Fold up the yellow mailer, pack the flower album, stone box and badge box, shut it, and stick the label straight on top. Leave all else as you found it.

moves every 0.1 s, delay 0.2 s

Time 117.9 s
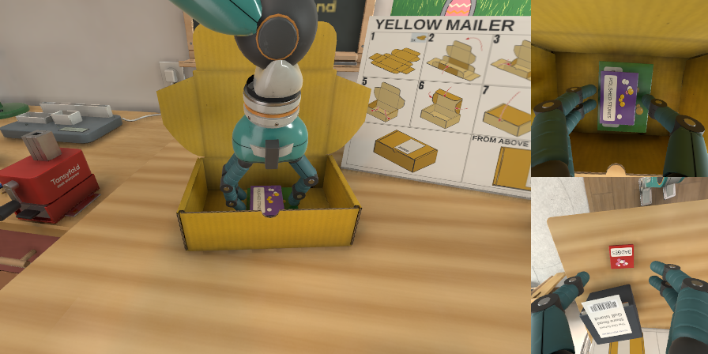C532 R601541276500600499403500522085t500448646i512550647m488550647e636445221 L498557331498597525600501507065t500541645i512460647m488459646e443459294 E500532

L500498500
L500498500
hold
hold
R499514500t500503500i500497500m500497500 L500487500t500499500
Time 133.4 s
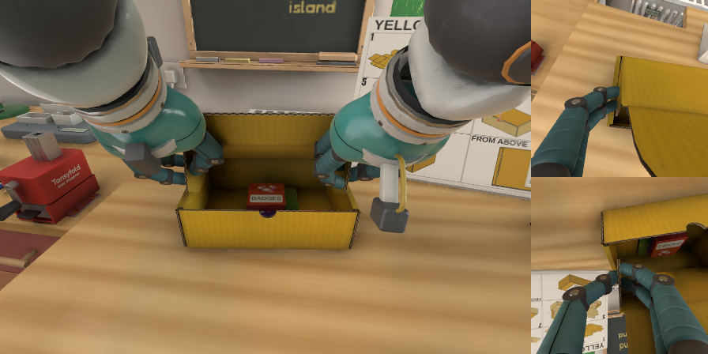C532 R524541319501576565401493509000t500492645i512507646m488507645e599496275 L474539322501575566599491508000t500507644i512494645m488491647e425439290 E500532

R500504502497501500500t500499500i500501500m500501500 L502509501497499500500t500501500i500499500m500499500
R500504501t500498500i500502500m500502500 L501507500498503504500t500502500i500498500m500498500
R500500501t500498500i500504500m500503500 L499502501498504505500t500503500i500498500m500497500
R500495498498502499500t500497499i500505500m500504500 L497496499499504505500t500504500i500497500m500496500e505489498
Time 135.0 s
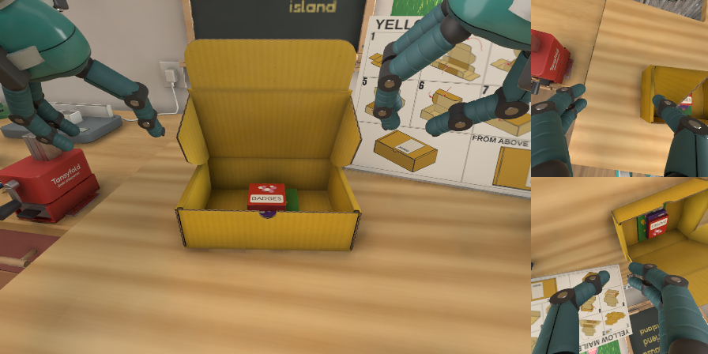C532 R535518310489584553407472525026t500478646i512521646m488521647e614482269 L449527328509588547599490501099t500558646i512443647m488443647e393432272 E500532

R494470501488512525500 L507500551486507496500e518529525
R494470501488512526500 L517501547487507495500e529530530
R495472501488511525500 L527503541487507494500
R495473501489510523500 L532503533489506495500
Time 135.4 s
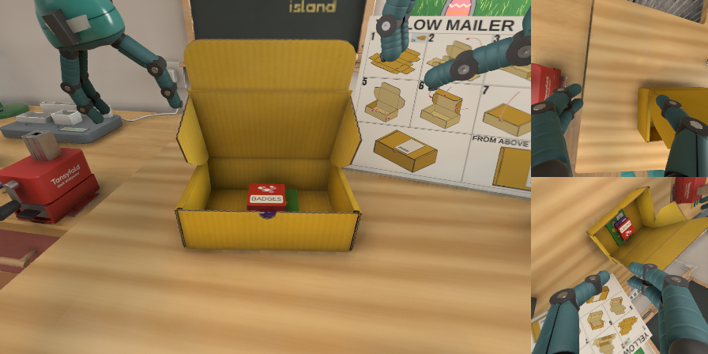C532 R532505310466584542429447547026t500478646i512521646m488521647e619479264 L450526349518594528598483495105t500561646i512440647m488440647e397439278 E500532

R495476501490510521500 L532505525490505496500
R495478501490509520500 L533505521491504496500
R493480502488509522500 L538509511492503496500
R489482503487509525500 L544515501494502497500
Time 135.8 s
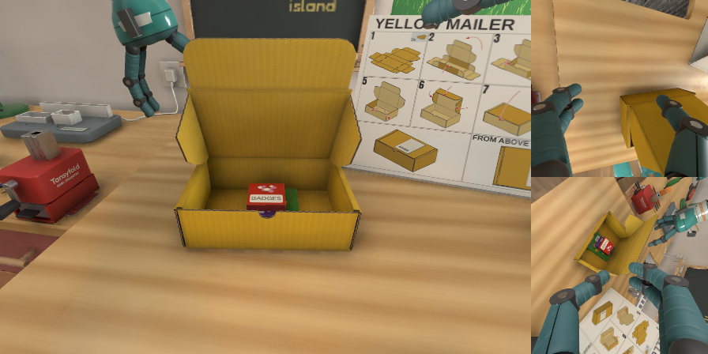C532 R529493311445575537458437566026t500478646i512521646m488521647e623479259 L463528361527596509596474490105t500562646i512440647m488440647e414453290 E500532

R484493504485507527500 L547518494496501498500
R478504506484504526500 L546517491
R470514510485502523500 L540516491
R463520512488501519500 L531513493
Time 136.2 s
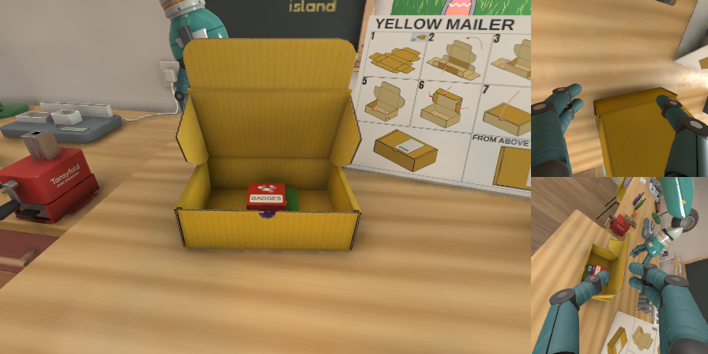C532 R523488312424557530490443582026t500478646i512521646m488521647e623486256 L483534361532595500594469489105t500562646i512440647m488440647e434463294 E500532

R464520511493501512500 L518508496
R471516508
R483509504500500500500
hold
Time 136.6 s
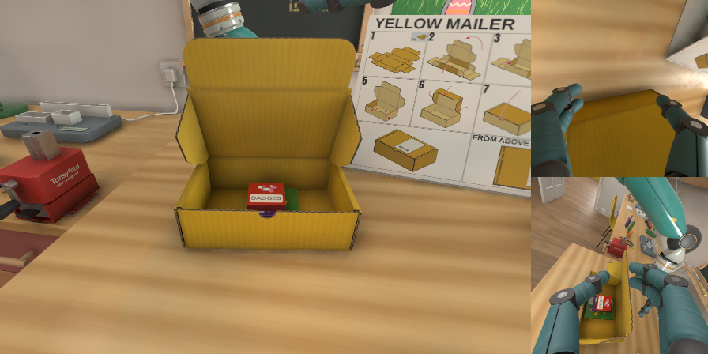C532 R508495317412542524503455589026t500478646i512521646m488521647e613502259 L494538358531595500594469490105t500562646i512440647m488440647e442466294 E500532

hold
R501500500
R500500502499500500500 L500501500
R501502512490499500500 L500507497
